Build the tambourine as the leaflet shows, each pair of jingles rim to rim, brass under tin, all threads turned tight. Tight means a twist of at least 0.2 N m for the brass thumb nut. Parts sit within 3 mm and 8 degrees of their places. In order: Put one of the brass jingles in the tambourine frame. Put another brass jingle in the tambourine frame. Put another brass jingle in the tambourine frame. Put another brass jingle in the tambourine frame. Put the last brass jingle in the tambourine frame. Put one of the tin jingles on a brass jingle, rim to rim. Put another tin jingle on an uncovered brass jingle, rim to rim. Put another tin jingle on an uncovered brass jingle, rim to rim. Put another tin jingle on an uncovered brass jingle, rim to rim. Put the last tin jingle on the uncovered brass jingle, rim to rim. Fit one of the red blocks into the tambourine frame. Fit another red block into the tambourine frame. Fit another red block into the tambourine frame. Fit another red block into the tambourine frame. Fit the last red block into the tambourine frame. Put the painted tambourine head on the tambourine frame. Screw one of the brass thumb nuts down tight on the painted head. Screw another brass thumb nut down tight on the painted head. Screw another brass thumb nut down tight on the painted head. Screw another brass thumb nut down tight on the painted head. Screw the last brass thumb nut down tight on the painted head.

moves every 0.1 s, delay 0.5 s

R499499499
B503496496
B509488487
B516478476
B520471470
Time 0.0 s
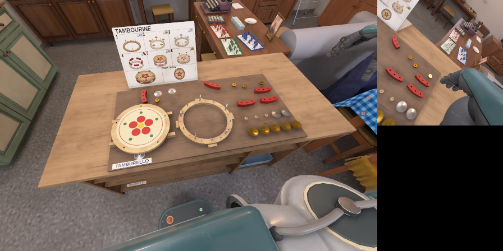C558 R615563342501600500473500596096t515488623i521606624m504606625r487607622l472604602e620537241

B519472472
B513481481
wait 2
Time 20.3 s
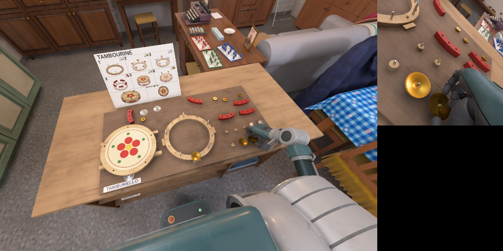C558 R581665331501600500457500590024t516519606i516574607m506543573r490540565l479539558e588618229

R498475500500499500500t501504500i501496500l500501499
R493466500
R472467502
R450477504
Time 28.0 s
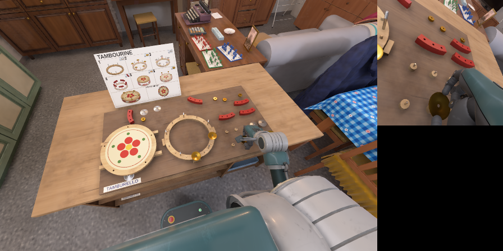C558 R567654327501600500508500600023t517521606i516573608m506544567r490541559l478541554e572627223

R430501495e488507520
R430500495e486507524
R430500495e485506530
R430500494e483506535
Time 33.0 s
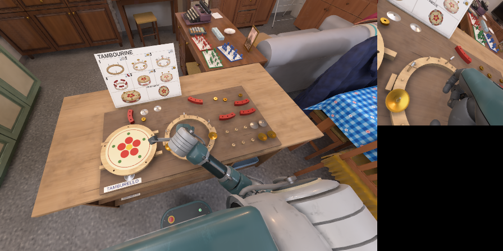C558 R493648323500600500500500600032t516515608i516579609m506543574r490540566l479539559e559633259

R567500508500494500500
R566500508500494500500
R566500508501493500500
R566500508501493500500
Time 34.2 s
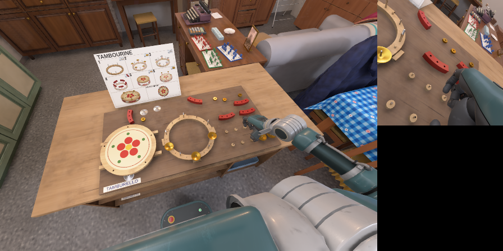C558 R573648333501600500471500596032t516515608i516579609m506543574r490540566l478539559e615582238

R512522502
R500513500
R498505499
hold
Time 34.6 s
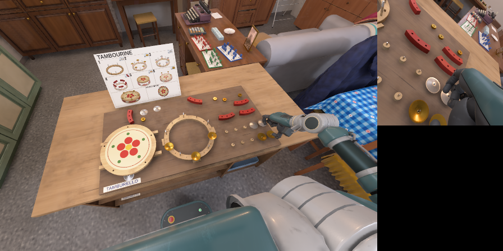C558 R598650337500600500462500593032t516515608i516579609m506543574r490540566l478539559e614585235

hold
hold
R499504500500499500500
R499508500
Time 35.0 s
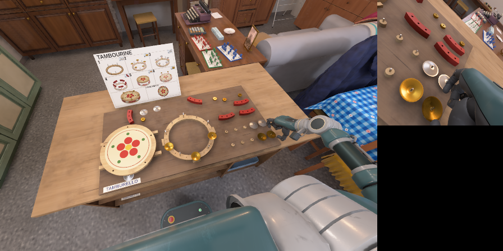C558 R606658338501600499457501590032t516515608i516579609m506543574r490540566l478539559e613588238

R500511499
R500512499
R499510499
R499507499
R499503499
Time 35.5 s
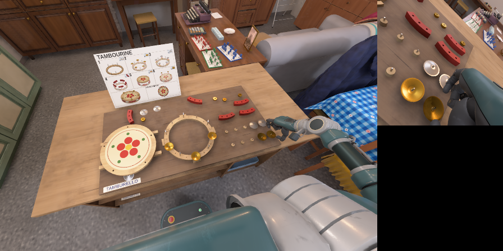C558 R606659338501600499457501590032t516515608i516579609m506543574r490540566l478539559e612589239

hold
hold
hold
Rt501505498i501495498
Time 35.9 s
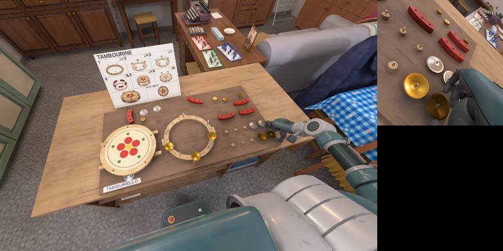C558 R606664338501600499457501590032t516515608i516579609m506543574r490540566l478539559e611591240

hold
hold
Ri500499500
Rt499502499i500498499m500500499r500500499
Rt500504499i501495499m500500497r500500497l501501498
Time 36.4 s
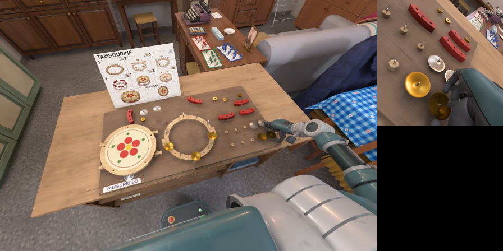C558 R606665338501600499457501590031t516515608i516579609m506543574r490540566l478539559e611591240

Rt500506499i501493498
Ri501494499m500500497r500500497l501501497
R499496499t500503500i500497500m500500497r500500497
R499493499m500500497r500500497l500500498
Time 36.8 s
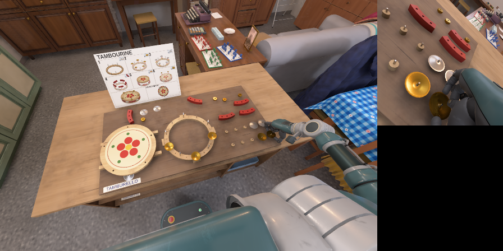C558 R606665338501600499457501590026t517519607i516575607m506543574r490540566l478539559e611591240

R499490500t501504499m500500497r500501498l500500498
R499487499l500501498
R498477499
R495468500
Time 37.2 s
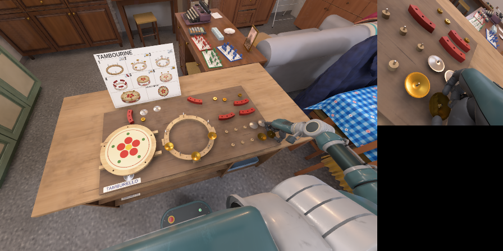C558 R606664338501600499457501590023t516520607i517573607m506543570r490540562l479540556e611591240

R477467506e507485502
R458473511e507486510
R442484516e505490520
R437493518e503493527
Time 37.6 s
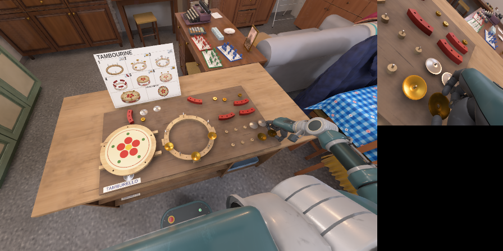C558 R606660338501600499457501590023t517521606i516573608m506543567r490541560l479540554e612590239

R435499518
R435499517
R435499517e492511536
R435499517e483526534
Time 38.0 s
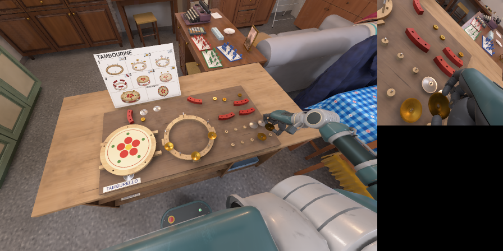C558 R593648342501600500457501590023t517521606i516573608m506543567r490541560l479541554e615584242

R434500517e474540532
R434499517e466545531
R434499517
R435498517
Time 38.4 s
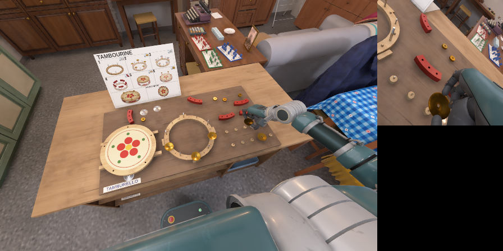C558 R570648348501600500457501590023t517521606i516573608m506543567r490541560l479541554e615582252

R435499517
R437501516
R443509514i501495498
R453518512
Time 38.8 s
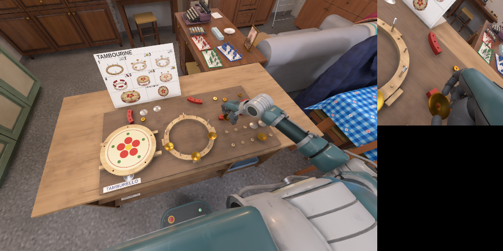C558 R545648355501600500457501590023t517521606i516573608m506543567r490541560l479541554e606596265

R472522507
R488521502
R499513499
R500506498
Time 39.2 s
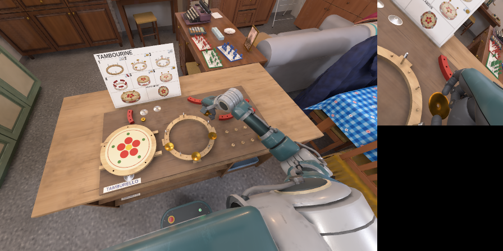C558 R519649362500600500457501590023t517521606i516573608m506543567r490541560l479541554e587610278

hold
hold
hold
hold
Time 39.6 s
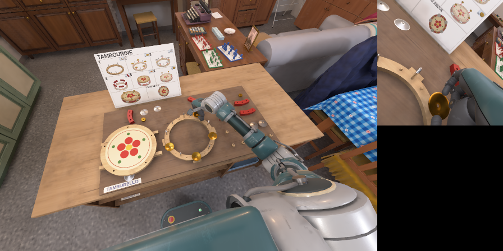C558 R510657365501600500457501590023t517520606i517573608m506543567r490541560l479541554e576616282

R500500499
R500501500
R500502500
R500503499
R500505499
R500511498
R499516498
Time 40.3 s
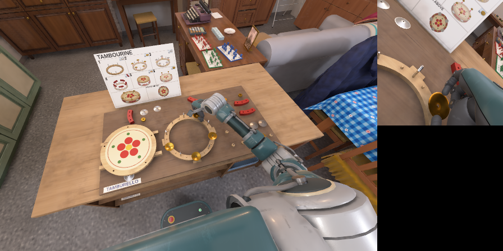C558 R509658365500600500457500590023t517520606i517573608m506543567r490541560l479541554e576617282

R500517498
hold
hold
hold
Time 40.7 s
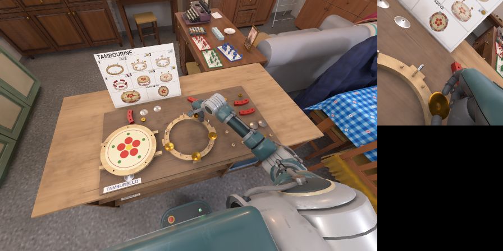C558 R510659365500600500457500590023t517520606i517573607m506543567r490541560l479541554e575617282

R500511497
R500506497
R500500497
R500495497
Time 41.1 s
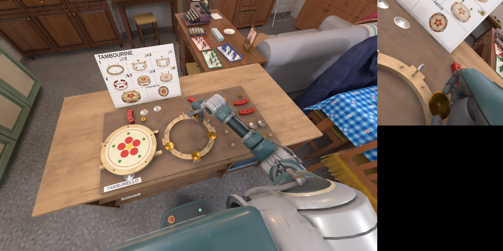C558 R509659367499600502457498590023t517520605i517574605m506543567r490541560l479541554e575618283

R500494498
hold
hold
hold
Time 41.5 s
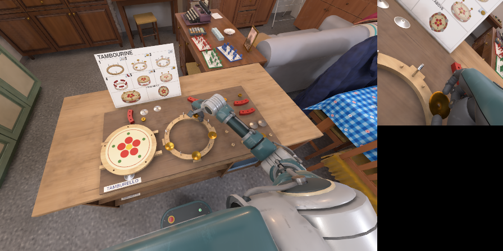C558 R509659366500600501457499590023t517521605i517574606m506543567r490541560l479541554e575617283

hold
hold
hold
R500499498
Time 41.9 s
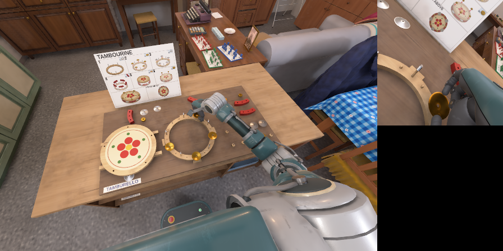C558 R510658365500600500457500590023t517520606i517573607m506543567r490541560l479541554e576617282

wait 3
R499500500
R499501501
R499502501
R499502500
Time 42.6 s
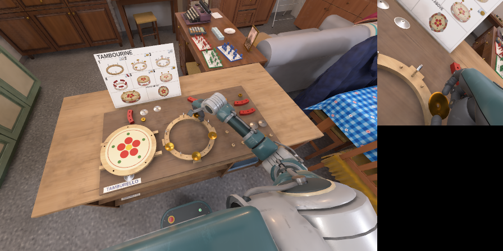C558 R510657365500600500457500590023t517520606i517573607m506543567r490541560l479541554e576617282

R499502499
R500502499
R500504499
R500507499
R500513498
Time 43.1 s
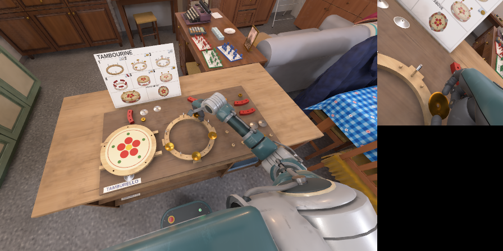C558 R510658365500600500457500590023t517520606i517573607m506543567r490541560l479541554e576617282

R500518498
R500519498
hold
Rt500503500i500498501
